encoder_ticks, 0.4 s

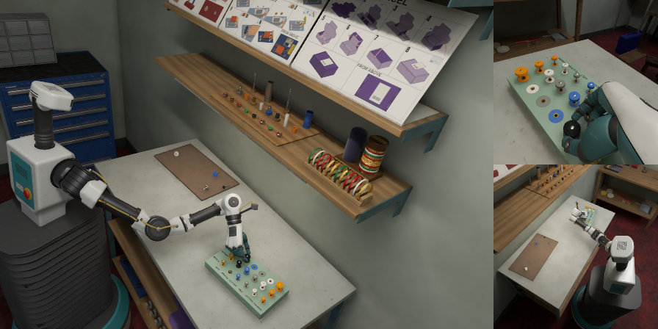R joints 41 50 59 -8 -105 135, 377 -754 60, 18 -49 -85, -93 -36 1, 15, tips 15 26 125, 15 67 126, 6 45 64, -10 42 57, -22 41 51. Torso joints 238. Base. Camera -513 -1212 1189, 71 42 -57, 58 -81 13
2511,2613,2724,1955,848,3580,15,15,26,125,15,67,126,6,45,64,-10,42,57,-22,41,51,238,0,0,2048

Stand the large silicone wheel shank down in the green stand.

2529,2579,2832,1923,796,3506,23,15,21,125,15,74,126,6,44,70,-10,41,61,-22,40,54,238,0,0,2048
